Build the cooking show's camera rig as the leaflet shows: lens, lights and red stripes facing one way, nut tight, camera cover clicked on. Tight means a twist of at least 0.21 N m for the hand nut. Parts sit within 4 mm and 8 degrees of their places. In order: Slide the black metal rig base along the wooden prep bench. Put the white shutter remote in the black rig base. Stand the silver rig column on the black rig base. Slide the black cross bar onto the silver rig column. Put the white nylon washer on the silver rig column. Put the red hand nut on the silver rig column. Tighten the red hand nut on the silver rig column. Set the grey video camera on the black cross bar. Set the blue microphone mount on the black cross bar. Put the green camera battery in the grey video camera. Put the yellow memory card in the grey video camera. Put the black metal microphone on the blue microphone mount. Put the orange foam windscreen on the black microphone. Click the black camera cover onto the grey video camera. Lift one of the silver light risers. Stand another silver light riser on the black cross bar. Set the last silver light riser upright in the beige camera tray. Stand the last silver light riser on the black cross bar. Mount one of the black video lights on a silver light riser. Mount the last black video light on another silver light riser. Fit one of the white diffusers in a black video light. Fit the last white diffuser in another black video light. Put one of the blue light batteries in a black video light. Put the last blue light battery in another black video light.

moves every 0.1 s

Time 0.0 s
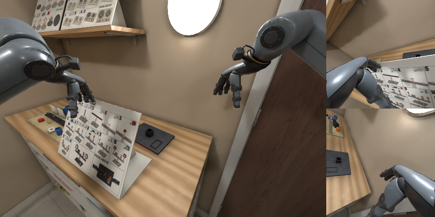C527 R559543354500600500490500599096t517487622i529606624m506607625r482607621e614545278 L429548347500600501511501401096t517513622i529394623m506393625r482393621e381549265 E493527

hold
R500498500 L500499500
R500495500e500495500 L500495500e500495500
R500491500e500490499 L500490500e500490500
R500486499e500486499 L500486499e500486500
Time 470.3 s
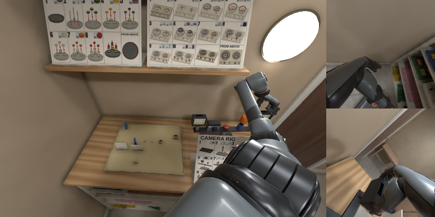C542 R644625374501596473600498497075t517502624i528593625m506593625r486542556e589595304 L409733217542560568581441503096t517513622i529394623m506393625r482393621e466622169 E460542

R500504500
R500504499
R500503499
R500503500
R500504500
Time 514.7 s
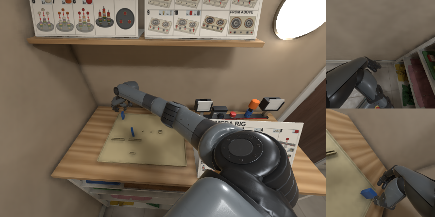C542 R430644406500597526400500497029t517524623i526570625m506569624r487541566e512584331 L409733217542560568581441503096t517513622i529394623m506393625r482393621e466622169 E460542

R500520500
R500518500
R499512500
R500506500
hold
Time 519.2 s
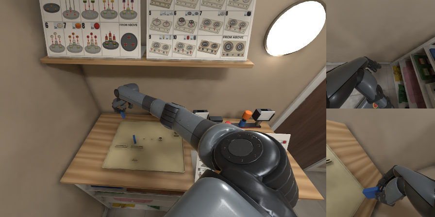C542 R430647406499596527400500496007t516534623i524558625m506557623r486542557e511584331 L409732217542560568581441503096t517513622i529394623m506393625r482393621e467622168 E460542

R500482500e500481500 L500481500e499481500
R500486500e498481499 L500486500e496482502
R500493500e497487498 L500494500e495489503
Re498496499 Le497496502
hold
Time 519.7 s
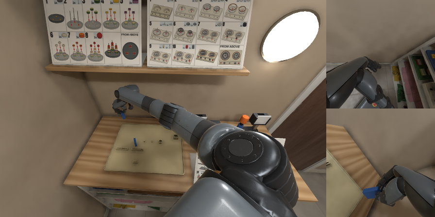C542 R430649406499596526400500496007t516534623i524558625m506557623r486542557e510584330 L409734217542560568581441502096t517513622i529394623m506393625r482393621e465623169 E460542

L500499500
hold
hold
R503499498500503500500t503512496m500498499
R506500495500506501500
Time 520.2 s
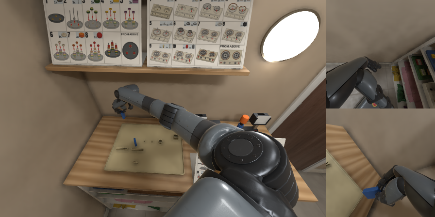C542 R431648406500596526400500498007t516534623i524558625m506557623r486542557e511585330 L409733217542560568581441503096t517513622i529394623m506393625r482393621e466622169 E460542

R510503492501508501500
R514503489502511501500
R517504487502514501500
R518505484503516502500
R518505483503518502500
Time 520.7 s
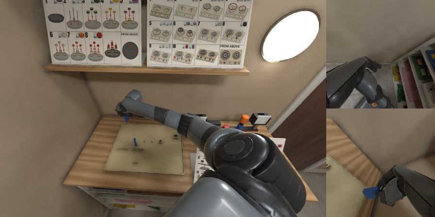C542 R438650400504595530402498521007t517535623i525559625m506558623r486542557e530597327 L409733217542560568581441503096t517513622i529394623m506393625r482393621e466622169 E460542

R519505483503518501500
R519505484503518501500
R520505484503518501500
R520505484503518500500
R519505484503519500500
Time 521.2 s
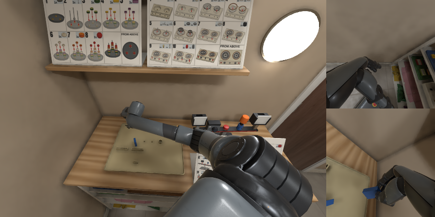C542 R449653391513594532415493552007t517535623i525559625m506558623r486542557e541609317 L409733217542560568581441503096t517513622i529394623m506393625r482393621e466622169 E460542

R519506484503519500500
R519506484503518499500
R519506484503518499500
R519507483503518499500
R521510481503518498500
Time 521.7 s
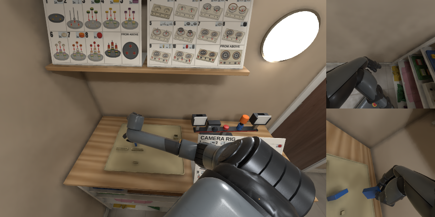C542 R460656382524592532438489578007t517535623i525559625m506558623r486542557e544617306 L409733217542560568581441503096t517513622i529394623m506393625r482393621e466622169 E460542

R523512479503518498500
R524513478503518498500e504508483
R524514478503518498500
R524514478502518498500
R524515478502518497500
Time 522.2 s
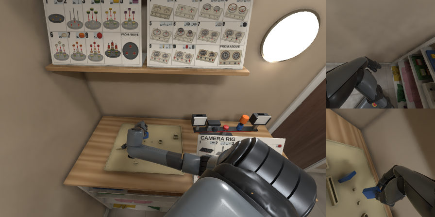C542 R474663369536589526467485593007t517535623i525559625m506558623r486542557e546622296 L409733217542560568581441503096t517513622i529394623m506393625r482393621e466623169 E460542

R524515478502518497500i499490497m500498500
R524515477502518497500
R524514478502518497500
R524514479501517496500
R520514482501515497500
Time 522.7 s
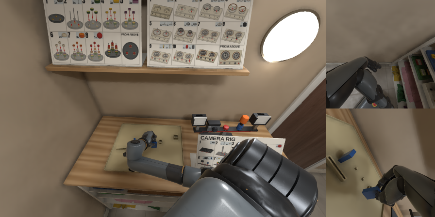C542 R487671357547587516499482598007t517535623i525559625m506557624r486542557e546626286 L409733217542560568581441503096t517513622i529394623m506393625r482393621e466623169 E460542

R517514486501513498500e498502492
R511512490501509498500
R507510494500505498500
R503507497
R501504499
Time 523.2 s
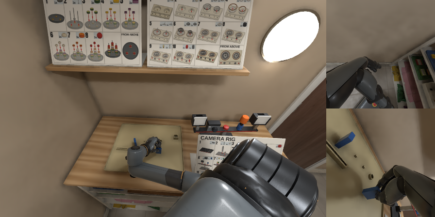C542 R493677351552585510513481597007t517535623i525559625m506557624r486542557e545627283 L409733217542560568581441503096t517513622i529394623m506393625r482393621e466623169 E460542

hold
R500500500500501500500
hold
R500500500500500500500
hold
hold
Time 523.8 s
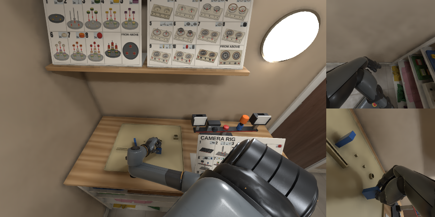C542 R493677351552585510514481597007t517535623i525559625m506557624r486542557e544627282 L409733217542560568581441503096t517513622i529394623m506393625r482393621e466623169 E460542

R500501499501499499500
R499503498503497498500
R499505498503496497500
R499505499502497498500
R500503500
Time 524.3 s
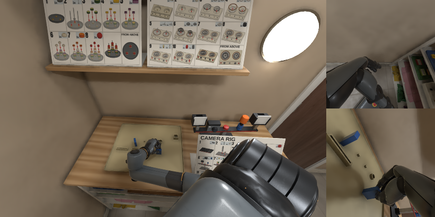C542 R493679351554583515508477597007t517535623i525559625m506557624r486542557e545627283 L409733217542560568581441503096t517513622i529394623m506393625r482393621e466623169 E460542

R500503500
R500503500
R500502499
R500502499
R500503500
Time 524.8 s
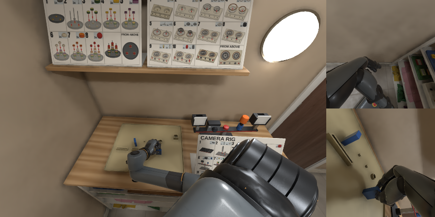C542 R493680351554583516508476597007t517535623i525559625m506557624r486542557e545627283 L409733217542560568581441503096t517513622i529394623m506393625r482393621e466623169 E460542

R500500500
hold
hold
hold
hold
hold
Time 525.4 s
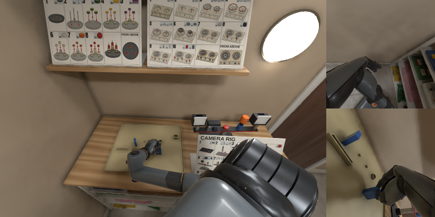C542 R493680351554583515508477597007t517535623i525559625m506558624r486542557e545627283 L409733217542560568581441503096t517513622i529394623m506393625r482393621e466623169 E460542

Rt501507498i499493498m500499500
Rt500502500i500498500
Rt500499500i500501500m500501500
Rt500499500i500501500m500502500
Rt501498500i500502500m500503500
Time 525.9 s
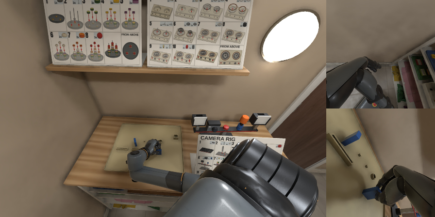C542 R493680351554583515508477597010t516533623i525560626m506558624r486542557e545627283 L409734217542560568581441503096t517513622i529394623m506393625r482393621e466623169 E460542

Rt501498500i500503500m500503500
Rt501493500i501508499m500507500r500499502
Rt500491500i501509499m500509500r500499505
Rt500493500r500498506
Rr500498506
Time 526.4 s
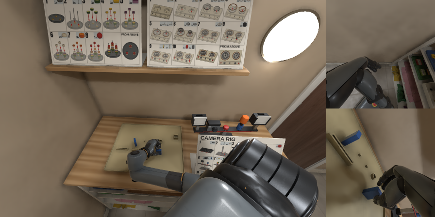C542 R493680351554583515508477597028t517524623i526570625m506568624r487541562e545627282 L409733217542560568581441503096t517513622i529394623m506393625r482393621e466623169 E460542

Ri500501500r500499505
hold
R500497500
R500490500r500500501
R501483500
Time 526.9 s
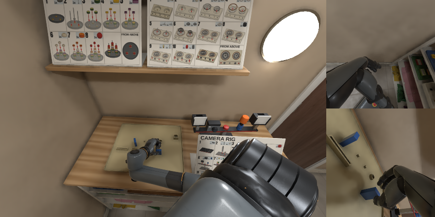C542 R493677351554583515508477597030t517524623i526570625m506569624r487540566e545627282 L409733217542560568581441503096t517513622i529394623m506393625r482393621e466623169 E460542

R502474501499500502500
R503473502498499506500
R504484502496498511500
R504495502495498515500
R502500504495498517500
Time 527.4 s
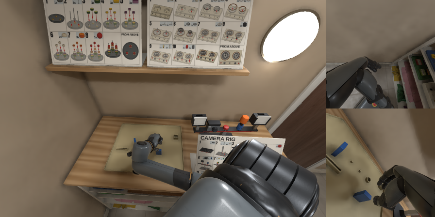C542 R493669352537592511509485598030t517524623i526570625m506569624r487540566e552626280 L409733217542560568581441502096t517513622i529394623m506393625r482393621e466623169 E460542

R499502506495498517500
R497502507494497517500
R496502506495497517500e513497496
R499502502496498514500
R504501497497499511500
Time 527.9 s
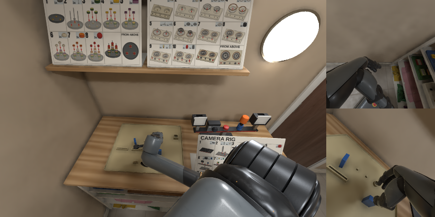C542 R492671354508600503508497600030t517524623i526570625m506569624r487540566e559625276 L409734217542560568581441503096t517513622i529394623m506393625r482393621e466623169 E460542

R507501494497499508500
R506501493498499505500
R503500495
R501501498500500501500
R500500499
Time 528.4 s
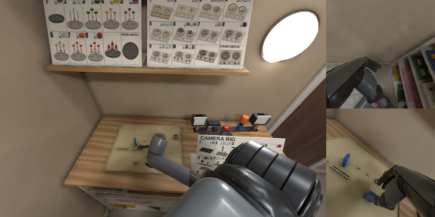C542 R493671351501600501507499600030t517524623i526570625m506569624r487540566e564624272 L409734217542560568581441503096t517513622i529394623m506393625r482393621e465623169 E460542

hold
hold
R501501500
hold
R500500500
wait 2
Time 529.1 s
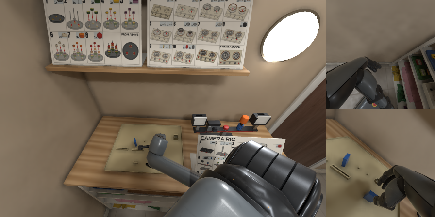C542 R494671351501600501507499600030t517524623i526570625m506569624r487540566e564624271 L409734217542560568581441503096t517513622i529394623m506393625r482393621e466623169 E460542

R500505500
R500511500
R500517499499499500500
R500520499
R500518500
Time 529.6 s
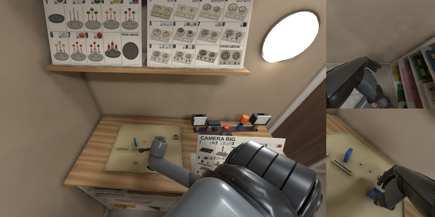C542 R494679351501600500506500600030t517524623i526570625m506569624r487540566e564624271 L409734217542560568581441503096t517513622i529394623m506393625r482393621e466623169 E460542

R500513500
R501506500
hold
hold
R500500500t500502500i500497500m500498500
Rt500504500i500495500m500496500
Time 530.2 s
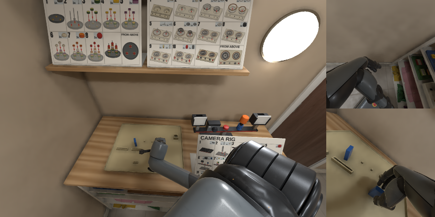C542 R494682351501600500506500600029t517524623i526570625m506569624r487540566e563624271 L409734217542560568581441503096t517513622i529394623m506393625r482393621e466623169 E460542

Rt500504500
Rt500504500i500495500m500496500
Rt500503500i500495500m500496500
Rt500503500i500495500m500496500
Rt500503500i499495500m500496500
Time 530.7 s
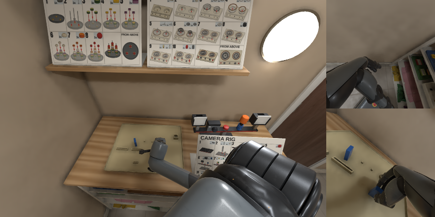C542 R494682351501600500506500600015t517530623i525561625m506562624r487540566e563624271 L409734217542560568581441503096t517513622i529394623m506393625r482393621e466623169 E460542

Rt500504500i499495500m500496500
Rt500504500i499494500m500496500
Rt500499500i500496500m500496500
Rt500502500i500498499m500499500
Rt501508498i500496498m500498499r500500499
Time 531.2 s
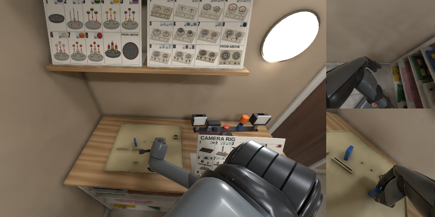C542 R494681351501600500506500600011t517530624i524557625m506558625r487540566e563624271 L409734217542560568581441503096t517513622i529394623m506393625r482393621e466623169 E460542

Rt501514496i500495498m500497498r500500497
Rt501515496i499494498m500496498
Ri499492498m500494498r500500497
Rm500494497r500500497
Ri499491497
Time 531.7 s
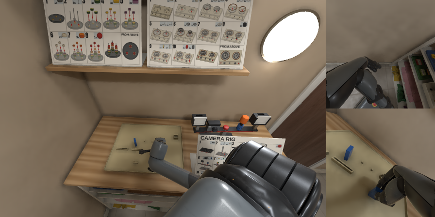C542 R494682351501600500506500600009t516533624i524557625m506558624r487540562e563624271 L409734217542560568581441503096t517513622i529394623m506393625r482393621e466623169 E460542

R500499500t502513496r500500497
R500497500
R500494500r500501497
R500493500
R500493500
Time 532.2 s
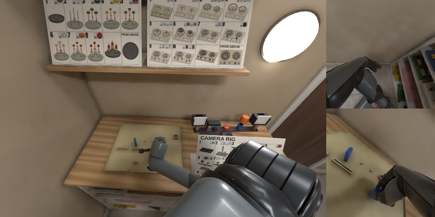C542 R494679351501600500506500600009t517533624i524557625m506558624r487541558e563624271 L409734217542560568581441503096t517513622i529394623m506393625r482393621e466623169 E460542

R500493500m500495498r500501499
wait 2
Rr500501499
hold
R500498501
R500492501e503499504
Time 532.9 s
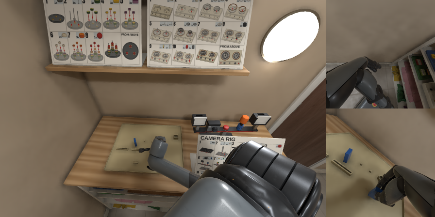C542 R494678351501600500506500600009t517533624i524557625m506558624r486543557e563624271 L409734217542560568581441503096t517513622i529394623m506393625r482393621e466623169 E460542

R501484503
R502476511
R505470519
R511466524
R518463526500499500500
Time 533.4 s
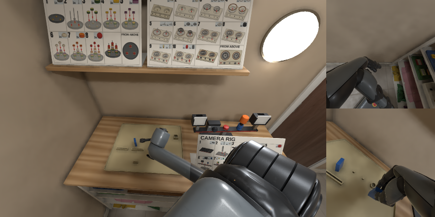C542 R497664358501600500506500600009t517533624i524557625m506558624r486543557e565624276 L409733217542560568581441503096t517513622i529394623m506393625r482393621e466623169 E460542

R525460523e513493514
R530458518e516491511
R532458514e516491507
R533458513e515491506
R533459511500500500500e514492506
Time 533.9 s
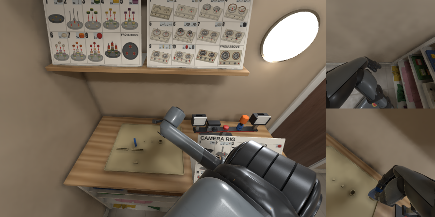C542 R512641368500600500505500600009t517533624i524557625m506558624r486543557e572619281 L409734217542560568581441503096t517513622i529394623m506393625r482393621e465623169 E460542

R533459509e514492506
R533458508
R534458506
R535458505500500500500
R535461505
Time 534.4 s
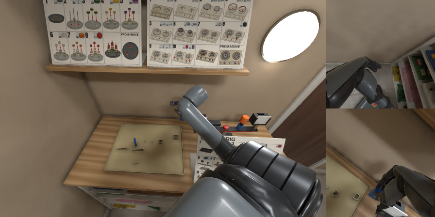C542 R529621372500600500505500600009t517533624i524557625m506558624r486543557e578615285 L409733217542560568581441503096t517513622i529394623m506393625r482393621e466623169 E460542

R539471507
R543483509500499500500
R540496510
R533506509
R521509506
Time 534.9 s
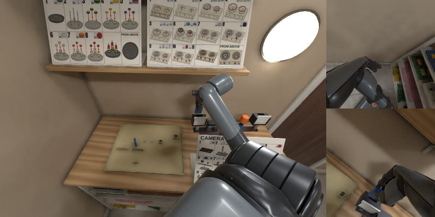C542 R552611376499600500504500600009t517533624i524557625m506558624r486543557e582612283 L409733217542560568581441503096t517513622i529394623m506393625r482393621e465623169 E460542

R511508503
R505504502
R502502501
R501501500
R501501500
